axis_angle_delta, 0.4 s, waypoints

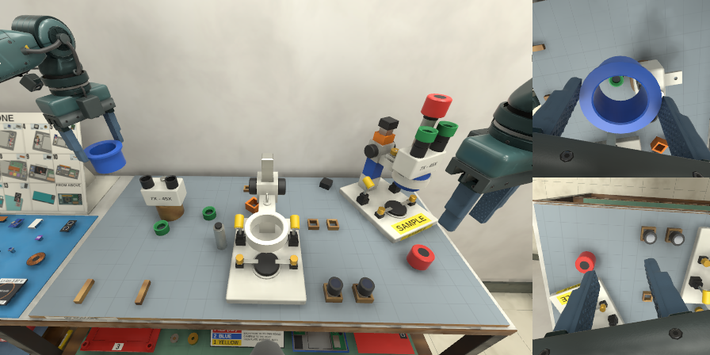R 345 -277 1089, 0 0 -100, -27 96 0, 46. L 571 369 1070, 2 0 -100, 91 -41 2, 77. Base. Head 0 38. Camera 116 1 1332, 79 0 -61, 0 -100 0

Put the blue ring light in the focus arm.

right position: 0.0 0.0 0.0; rotation: 0.56 -0.47 -0.68 0.3
left position: -5.5 -7.1 2.7; rotation: 0.02 0.01 -1.00 9.6; gripper: 6.8
base: 0.0 0.0 0.0
